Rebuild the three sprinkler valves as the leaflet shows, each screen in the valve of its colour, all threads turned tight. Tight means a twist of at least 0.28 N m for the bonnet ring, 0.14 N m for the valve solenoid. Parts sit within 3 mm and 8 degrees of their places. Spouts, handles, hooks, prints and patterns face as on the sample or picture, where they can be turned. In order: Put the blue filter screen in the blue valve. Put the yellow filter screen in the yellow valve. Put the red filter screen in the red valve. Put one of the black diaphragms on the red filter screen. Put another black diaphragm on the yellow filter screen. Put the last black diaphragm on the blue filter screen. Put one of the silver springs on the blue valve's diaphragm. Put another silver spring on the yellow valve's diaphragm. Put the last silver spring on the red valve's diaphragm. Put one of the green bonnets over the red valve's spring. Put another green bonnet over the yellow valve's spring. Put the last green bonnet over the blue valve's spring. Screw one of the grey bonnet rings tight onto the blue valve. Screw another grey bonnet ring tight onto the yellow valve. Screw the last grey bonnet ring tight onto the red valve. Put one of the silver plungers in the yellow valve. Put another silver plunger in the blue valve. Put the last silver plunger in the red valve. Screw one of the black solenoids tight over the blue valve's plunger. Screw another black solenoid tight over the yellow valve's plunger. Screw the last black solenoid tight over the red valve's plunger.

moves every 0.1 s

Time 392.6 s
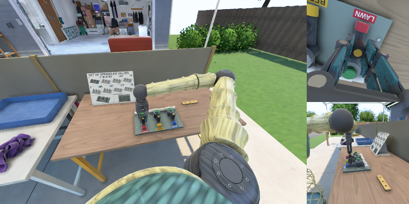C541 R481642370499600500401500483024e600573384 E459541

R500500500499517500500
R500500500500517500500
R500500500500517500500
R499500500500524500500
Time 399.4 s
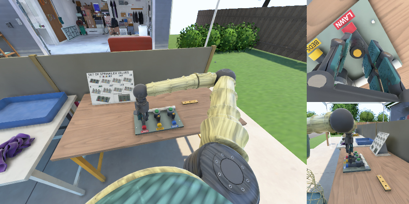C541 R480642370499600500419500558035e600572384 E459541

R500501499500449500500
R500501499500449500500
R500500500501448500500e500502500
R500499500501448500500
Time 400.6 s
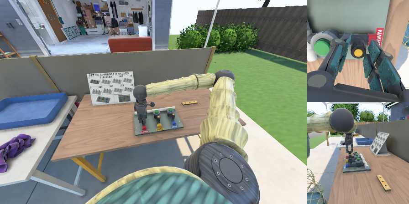C541 R481644370500600500494500400034e600574384 E459541

R500500499500532500500
R500500500500546500500
R500500500500550500500e500502500
R500500500500550500500
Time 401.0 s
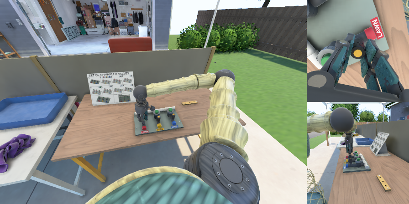C541 R481644370500600500439500421024e600574384 E459541

R500500500500550500490
R500500500500550500500e500502499
R500500500500550500500
R500500500500550500500
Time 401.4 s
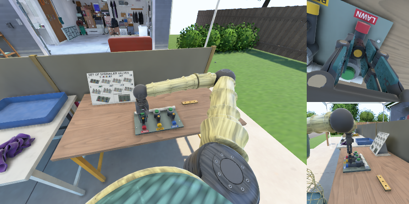C541 R481642370500600500401500484023e600572384 E459541

R499500500500550500500e499500501
R499500500500550500500
R499500500499550500500
R500500500499550500500e502502499
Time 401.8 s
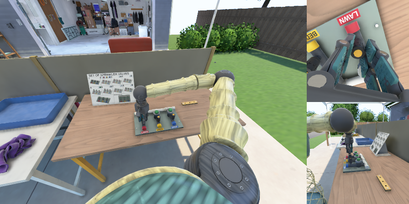C541 R481644370500600500418500557023e600574384 E459541

R500500500500550500500
R499500500500550500500
R499500500499550500500e500501501
R499500500499550500500
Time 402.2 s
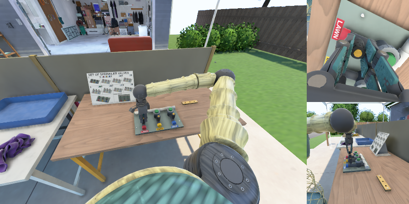C541 R481644370500600500479500598023e600574384 E459541

R499500500499550500500
R499500500499550500500e500502500
R499500500499550501500
R499500500499551501500
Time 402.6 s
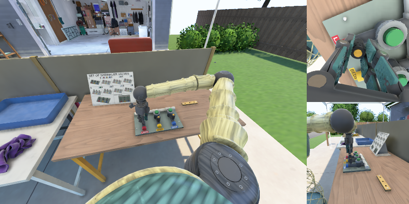C541 R481645370500600500552500586023e600575384 E459541

R499500500499550500500e500502500
R499500500499550501500
R499500500500550501500
R499500500500550501500
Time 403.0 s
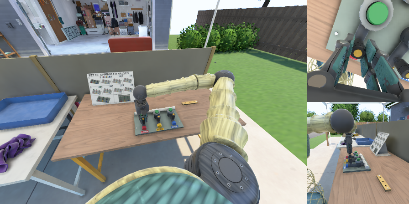C541 R481644370500600500596500526023e600574384 E459541

R499500500500550501500
R500500500500546501500e502504499
R500500500500533501500
R500500500500521501500
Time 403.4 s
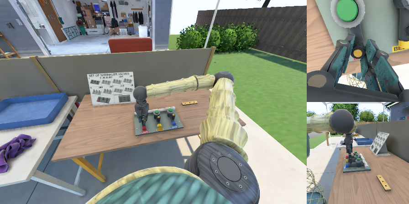C541 R481645370500600500593500463023e600576384 E459541

R499500500500517501500
R499500500500516501500
R500500500500516501500
R500500500500515501500
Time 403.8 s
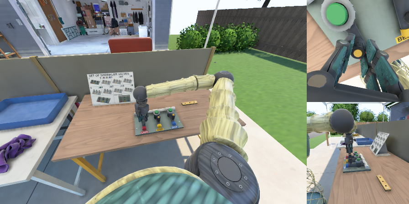C541 R481645370500600500583500444023e600575384 E459541

R500500500500511501500
R500500500500507501500
R500500500500506501500
R500500500500506501500
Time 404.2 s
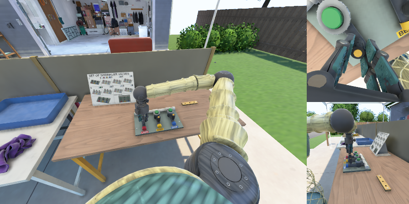C541 R481645370500600500574500433023e600575384 E459541

R500500500500499500500
hold
hold
hold
hold
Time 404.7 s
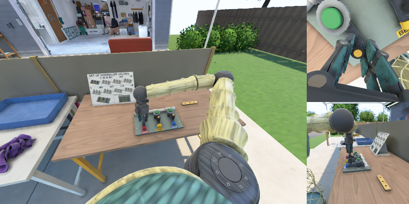C541 R481645370500600500573500432023e600575384 E459541

R500500500500503500500
R500500500500507500500
R500500500500506500500
hold
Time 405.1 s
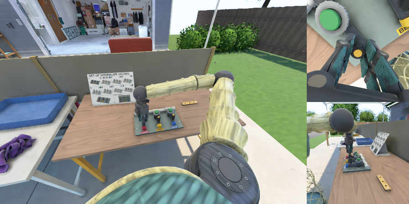C541 R481645370500600500569500428023e600575384 E459541

hold
R500500500500501500511
hold
hold
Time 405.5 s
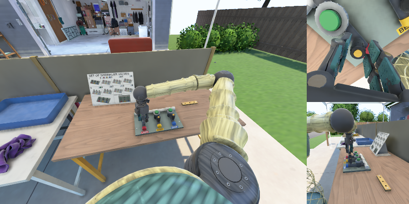C541 R481645370500600500569500427034e600575384 E459541

hold
R500495499
R500486499
R500475500500500500540
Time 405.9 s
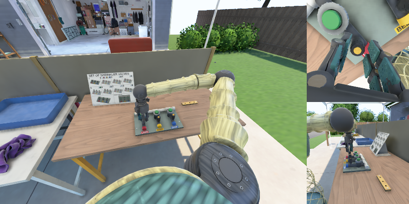C541 R481641370500600500569500427035e600574384 E459541

R499465500500500500540
R499458500500500500540e502490499
R499454500500500500540e500489499
R500457500500500500536e499488499
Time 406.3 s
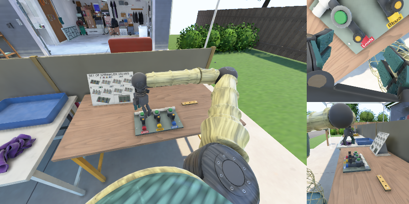C541 R481625370500600500569500427092e601569383 E459541

R500464500e498491500
R500475500
R499486500
R499494500
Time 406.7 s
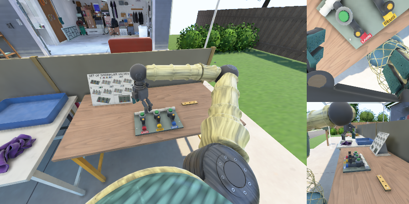C541 R481613370500600500569500427112e600566383 E459541

hold
R500499500
hold
hold
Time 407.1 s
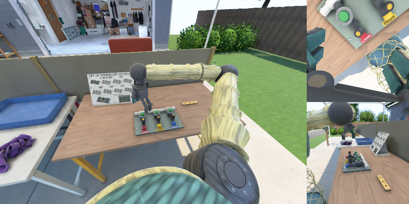C541 R481612370500600500569500427112e600566383 E459541

hold
hold
hold
hold
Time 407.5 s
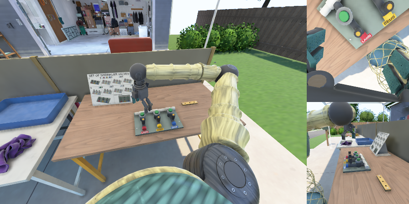C541 R481612370500600500569500427112e600566383 E459541

done
